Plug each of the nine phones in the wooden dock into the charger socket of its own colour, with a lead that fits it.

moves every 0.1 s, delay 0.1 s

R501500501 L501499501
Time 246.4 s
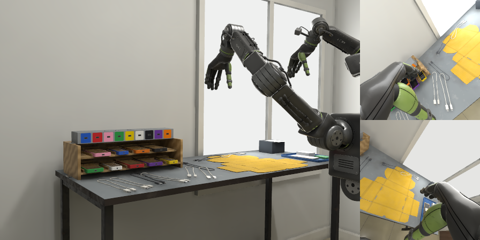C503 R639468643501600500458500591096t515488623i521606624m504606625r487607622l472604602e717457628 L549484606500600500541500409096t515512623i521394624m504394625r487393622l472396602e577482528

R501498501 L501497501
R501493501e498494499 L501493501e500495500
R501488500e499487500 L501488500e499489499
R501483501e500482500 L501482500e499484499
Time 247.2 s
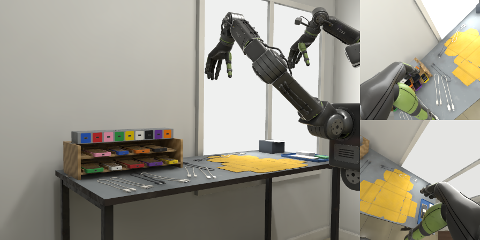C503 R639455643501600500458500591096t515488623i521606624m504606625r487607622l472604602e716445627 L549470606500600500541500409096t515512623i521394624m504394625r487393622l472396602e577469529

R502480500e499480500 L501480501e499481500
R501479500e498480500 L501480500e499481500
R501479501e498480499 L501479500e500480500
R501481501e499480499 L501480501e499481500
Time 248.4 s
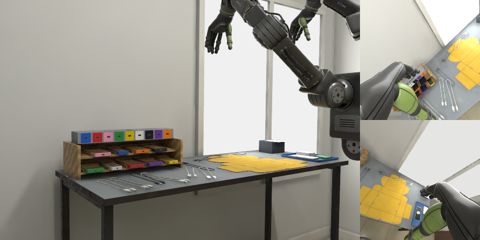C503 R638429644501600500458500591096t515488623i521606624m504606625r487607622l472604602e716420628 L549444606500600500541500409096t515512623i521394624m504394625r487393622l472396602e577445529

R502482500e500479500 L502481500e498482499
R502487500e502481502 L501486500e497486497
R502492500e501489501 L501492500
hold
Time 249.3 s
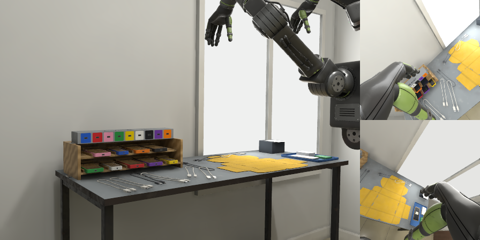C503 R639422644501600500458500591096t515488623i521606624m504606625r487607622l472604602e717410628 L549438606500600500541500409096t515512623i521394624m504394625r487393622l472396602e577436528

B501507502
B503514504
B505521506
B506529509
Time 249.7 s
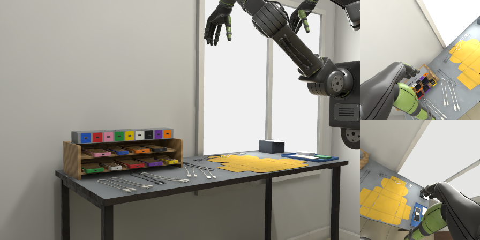C503 R636422643500600500458500591096t515488623i521606624m504606625r487607622l472604602e713410628 L547437605500600500541500409096t515512623i521394624m504394625r487393622l472396602e574436527

B507535511
B509540512
B510545513
B510549515
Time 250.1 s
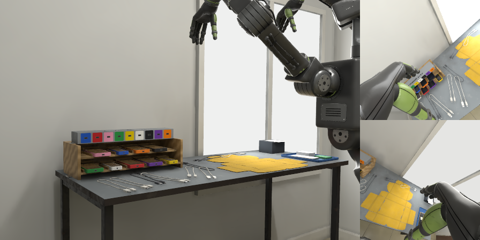C503 R618422637501600500455500589096t515488623i521606624m504606625r487607622l472604602e696410625 L530438596500600500544500410096t515512623i521394624m504394625r487393622l472396602e561436520

B510552516
B510553516
B511554516
B511555516
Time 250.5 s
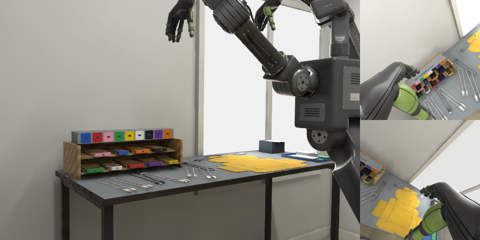C503 R589422627501600500450500587096t515488623i521606624m504606625r487607622l472604602e665410618 L503438582500600500549500413096t515512623i521394624m504394625r487393622l472396602e535436505

B511554516
B510551516
B510548515
B509544513
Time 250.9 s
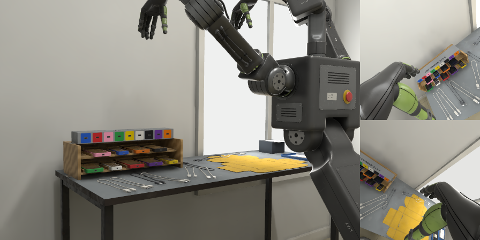C503 R565422618501600500446500584096t515488623i521606624m504606625r487607622l472604602e646410613 L482438569500600500553500415096t515512623i521394624m504394625r487393622l472396602e520436495

B508539512
B507533510
B506527508
B504520506
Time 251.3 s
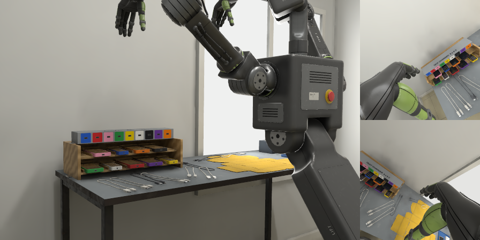C503 R545422608501600500443500582096t515488623i521606624m504606625r487607622l472604602e624410607 L463438556500600500556500417096t515512623i521394624m504394625r487393622l472396602e503436483

B503513504
B501506502
hold
hold
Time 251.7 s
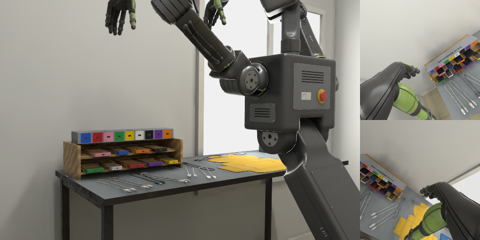C503 R539422606501600500442500581096t515488623i521606624m504606625r487607622l472604602e620410606 L458438552500600500557500418096t515512623i521394624m504394625r487393622l472396602e501436481

hold
hold
hold
hold
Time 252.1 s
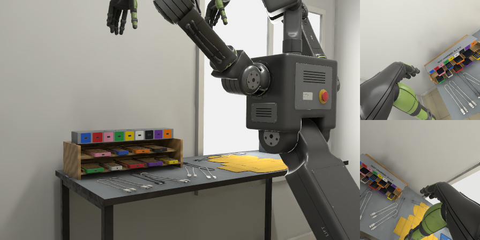C503 R541422606501600500442500581096t515488623i521606624m504606625r487607622l472604602e620410605 L459437552500600500557500418096t515512623i521394624m504394625r487393622l472396602e501436481

hold
hold
hold
R502499500 L502499500i499500500m500504500
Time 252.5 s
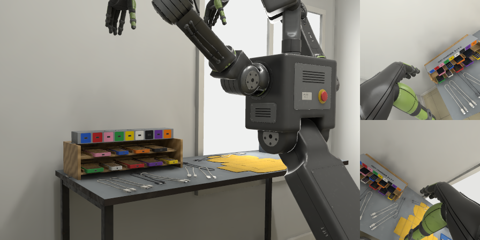C503 R540422606501600500442500581096t515488623i521606624m504606625r487607622l472604602e620410605 L459438552500600500557500418096t515512623i521394624m504394625r487393622l472396602e501436481

Li498500500m500524497r500516501l500505502
Li496500500m501550480r500543492l502529507
Li495500500m502554456r502562465l506558491
Lm502534457r503547448l507558463
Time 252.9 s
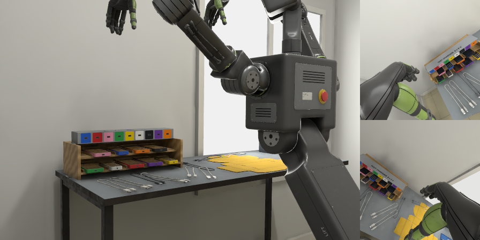C503 R540422606501600500442500581096t515488623i521606624m504606625r487607622l472604602e619410605 L459438552500600500557500418089t515512623i519394624m504422620r487413622l472406606e501436481

Lm501512474l504532455
Ll501507467
Lm500501495l500500490
Lr500500495l501499495
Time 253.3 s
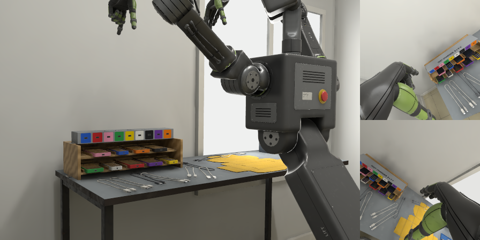C503 R540422606501600500442500581096t515488623i521606624m504606625r487607622l472604602e620410605 L459438552500600500557500418071t515512623i515396624m506456578r490460571l478462564e501436481

R502499502
R503499507499501501500 Lr500500498l500500498
R505499515497501502500 Lr500500499l500500499
R508499523494502503500
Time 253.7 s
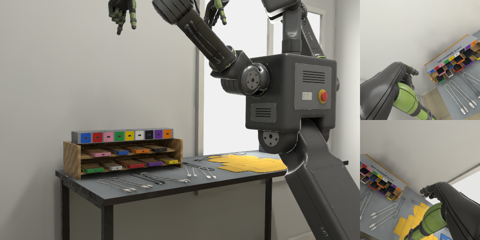C503 R540422607500600499443501582096t515488623i521606624m504606625r487607622l472604602e621411608 L459438552500600500557500418071t515512623i515396624m506456575r490460566l479461560e501436481

R511500532492503503500
R514503541491504504500e515506524
R517506548490505505500e520508527 Ll500500501
R520509553488506506500e523513532
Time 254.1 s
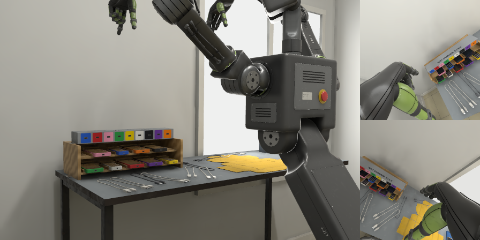C503 R544422620495599489446507584096t515488623i521606624m504606625r487607622l472604602e625413615 L459438552500600500557500418071t515512623i515396624m506456575r490460566l479461559e501436481

R523514558487507506500e525517535
R527521562486508506500e529522535
R532528565485509507500e532526535
R536534565484510507500e535530534
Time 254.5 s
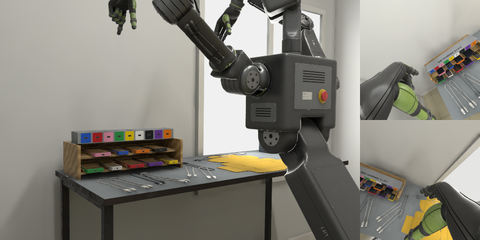C503 R553429645484594470454519586096t515488623i521606624m504606625r487607622l472604602e637420631 L459438552500600500557500418071t515512623i515396624m506456575r490460566l479461560e500436481

R540541563484511507500e537534531
R543548560484512507500e539537527
R546553555483513506500e539539522
R548557548483513506500e540540516
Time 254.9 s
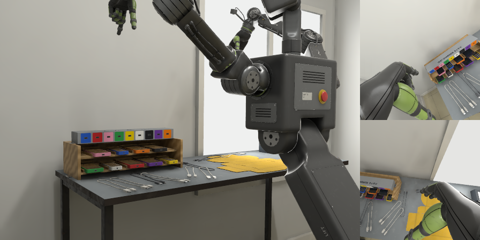C503 R568446673468581452465537586096t515488623i521606624m504606625r487607622l472604602e654435644 L459438552500600500557500418071t515512623i515396624m506456575r490460566l479461560e500436481

R550560541484513505500e540540511 L501499499
R550561534485513504500e538539505
R549560526486513504500e536536500
R547558519487513504500
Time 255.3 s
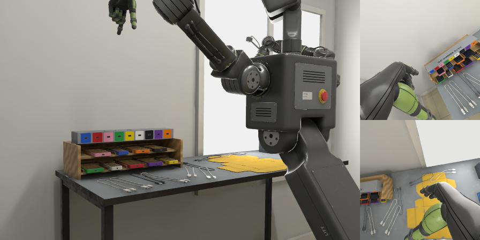C503 R589472691451564441478556580096t515488623i521606624m504606625r487607622l472604602e671453650 L459438552500600500557500418071t515512623i515396624m506456575r490460566l479461560e500436481

R544553512488512504500
R540548506490511503500
R536542503491510502500
R530535500492508501500
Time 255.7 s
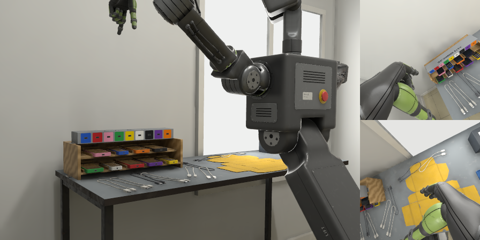C503 R608496698436549441488569571096t515488623i521606624m504606625r487607622l472604602e686468646 L459438552500600500557500418071t515512623i515396624m506456575r490460566l479461560e500436481

R524528499494507501500
R517520498496505501500
R511512498498503500500
hold
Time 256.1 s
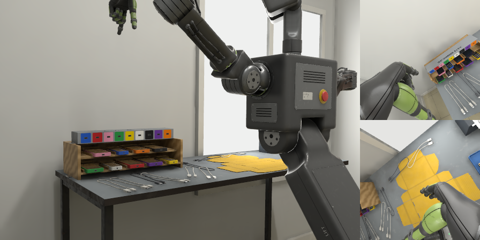C503 R618509698429542444494576565096t515488623i521606624m504606625r487607622l472604602e693475642 L459438552500600500557500418071t515512623i515396624m506456575r490460566l479461560e500436481

R501500499
R500499499500500500500
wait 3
R500498499
R500497498
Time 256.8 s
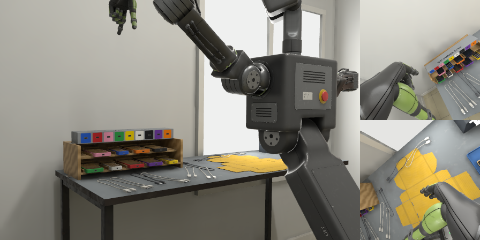C503 R620510698428542444495577564096t515488623i521606624m504606625r487607622l472604602e694476642 L459438552500600500557500418071t515512623i515396624m506456575r490460566l479461560e500436481

hold
hold
hold
hold
L498501500500499502500
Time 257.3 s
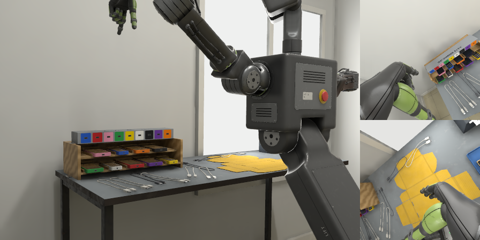C503 R620510698428542444495577564096t515488623i521606624m504606625r487607622l472604602e694476642 L459438552500600500557500418071t515512623i515396624m506456575r490460566l479461560e500436481

L494504501500497504500e503500497
L491508502500496506500e505499495
L488511502499496509500e506499493
L486514502499496511500e507500491
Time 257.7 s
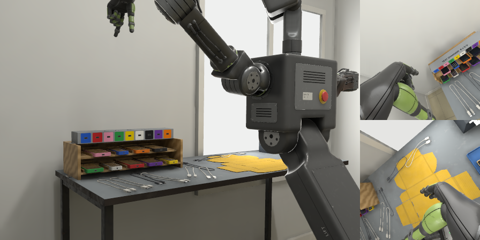C503 R620510698428542444495577564096t515488623i521606624m504606625r487607622l472604602e694476642 L455440553493600500561504421071t515512623i515396624m506456574r490460566l479461560e501436480

L484518501499496513500e509500489
L484522501500497514500e511501487
L486525501500498515500e512502486
L489528500500501514500e512503485
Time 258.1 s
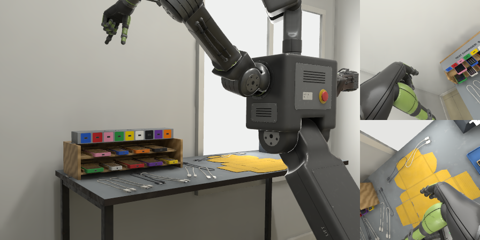C503 R620510698428542444494577564096t515488623i521606624m504606625r487607622l472604602e694476642 L448449554473596498563516424071t515512623i515396624m506456574r490460566l479461560e505436475

L494531501501504513500e512505484
L499534503503506512500e513506483
L506536505505508510500e513507483
L513535507506511507500e511509484
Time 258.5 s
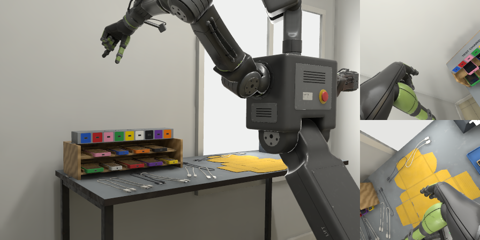C503 R620510698428542444494577564096t515488623i521606624m504606625r487607622l472604602e694476642 L445464556455589503554529421071t515512623i515396624m506456574r490460566l479461560e511438468

L520535509506513505500e510510485
L526533510507513503500e509510487
L530530510507513500500e508509488
L530523511507513499500e506508491
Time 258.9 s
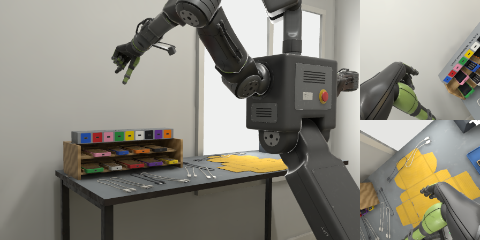C503 R620510698428542444494577564096t515488623i521606624m504606625r487607622l472604602e694476642 L454479561451585520536541416071t515512623i515396624m506456574r490460566l479461560e515442462

L522511513509511499500e501508495
L514503514510509498500e497506498
L508500512508506498500e495504500
L504499507504503499500e497502500
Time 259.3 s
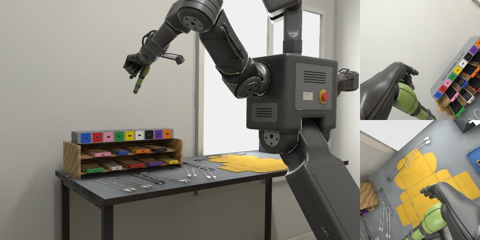C503 R620510698428542444494576564096t515488623i521606624m504606625r487607622l472604602e694476642 L463483567457582539524551418071t515512623i515396624m506456574r490460566l479461560e516446459

L502499502e499501500
hold
hold
hold
hold
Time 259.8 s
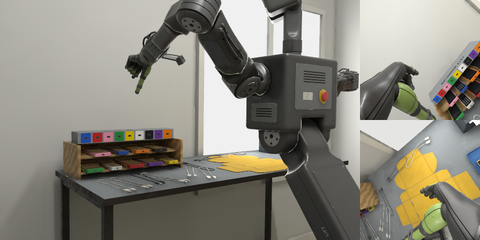C503 R620510698428542444494577564096t515488623i521606624m504606625r487607622l472604602e694476642 L464483568458581541523553418071t515512623i515396624m506456574r490460566l479461560e515446459

hold
L499499499
hold
L499499499
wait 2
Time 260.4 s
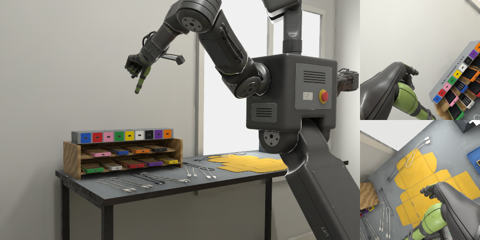C503 R620510698428542444494577564096t515488623i521606624m504606625r487607622l472604602e694476642 L464483568458581541523553418071t515512623i515396624m506456574r490460566l479461560e516446459

hold
L498499500501501500500
L494496500504501501500
L488493501507501501500
